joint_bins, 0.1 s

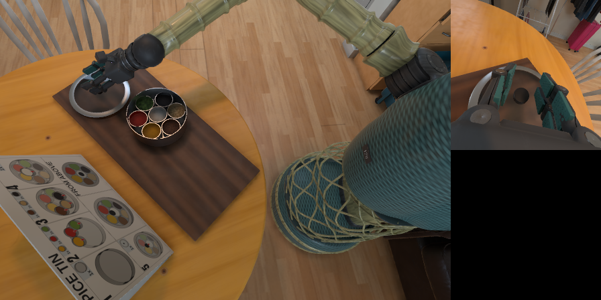R joints 104 38 68 82 53 38 64, 1068 -214 851, 83 9 -54, 11 -99 0, 46. Torso joints 429. Base. Camera 716 297 1551, -9 -38 -92, -99 -1 10

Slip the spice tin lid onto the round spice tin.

126 128 128 128 125 127 130 102 128 128 128 128
